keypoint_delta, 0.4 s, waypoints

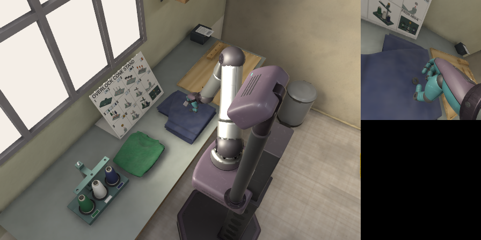R 77 1310 1095, 0 100 0, -44 0 90, 20, tips 17 22 106, 17 72 107, 6 44 74, -10 40 66, -22 39 59. Base. Camera 1363, 1 79 61, 100 -1 0

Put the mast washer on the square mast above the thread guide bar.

R500527499500501496497501505t500500500i500500500m500500500r500500500l500500500 B500500500
